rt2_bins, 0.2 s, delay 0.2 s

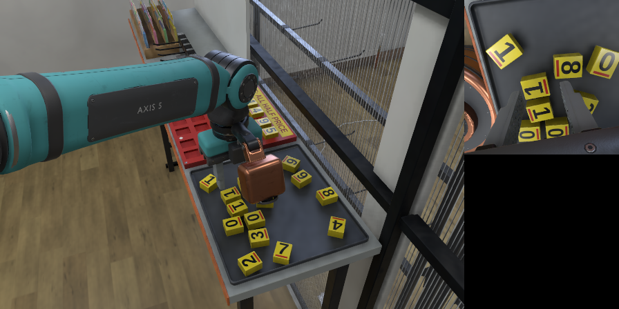R 423 463 58, 0 1 -100, 90 43 0, 43. Camera 449 -105 606, -3 76 -65, 100 1 -4

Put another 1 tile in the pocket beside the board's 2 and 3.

0 129 125 126 128 128 128 155
